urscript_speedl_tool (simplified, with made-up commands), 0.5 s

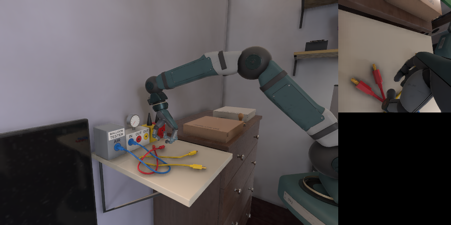R -30 257 671, -36 91 -22, 92 38 7, 11, tips 18 29 106, 18 65 108, 7 44 74. Base. Camera 298, 0 19 98, 100 0 0

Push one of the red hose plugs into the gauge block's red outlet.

speedl(in_tool([0.023, 0.007, 0.010, -0.10, 0.40, 0.61]), a=5)
rq_move(226)
set_thumb([0.000, 0.000, 0.000])
set_index([0.000, 0.000, 0.000])
set_middle([0.000, 0.000, 0.000])
set_base([0.000, 0.000, 0.000])
